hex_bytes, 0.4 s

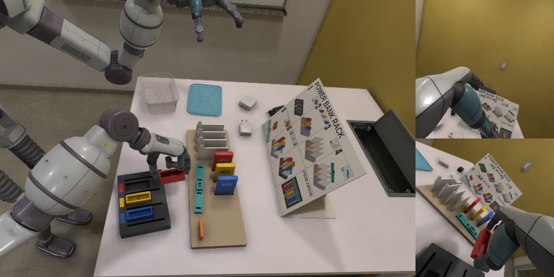R -47 719 496, 12 98 -18, 97 -8 23, 50, tips 21 10 153, 21 105 155, 9 55 79. L 74 383 810, 52 53 -67, -85 22 -48, 119, tips 21 14 152, 30 -130 154, 6 -130 154. Base. Camera 876, 7 74 67, 100 -10 0

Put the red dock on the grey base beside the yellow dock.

9EE42C95B7897A37C8B64800800800800800800800800800800800800800800800000800800800800800800800800800800800800
